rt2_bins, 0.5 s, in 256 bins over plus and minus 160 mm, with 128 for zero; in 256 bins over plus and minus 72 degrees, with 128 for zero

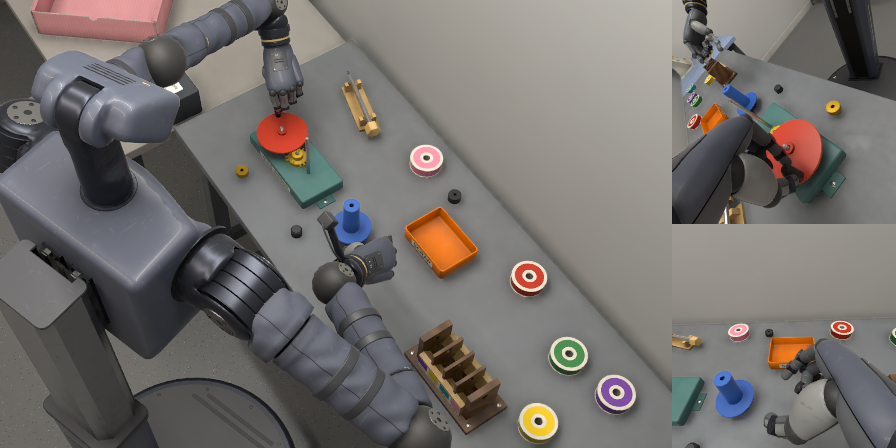R 405 -194 158, 34 54 -77, 83 -55 -2, 29, tips 15 17 124, 15 77 125, 6 44 74, -10 40 66, -21 39 59. L 603 182 96, 1 0 -100, 64 77 0, 3, tips 15 -33 125, 16 -59 125, 7 -43 72, -10 -40 64, -21 -39 58. Base. Camera -386 -749 1732, 43 33 -84, 62 -79 0

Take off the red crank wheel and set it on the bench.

0 131 132 128 127 125 129 194 128 131 128 128 125 128 128 128 128 128 128 128 128 128 128 128 128 132 128 128 128 255 128 128 128 128 129 128 128 128 125 128 128 125 128 128 126 128 128 128
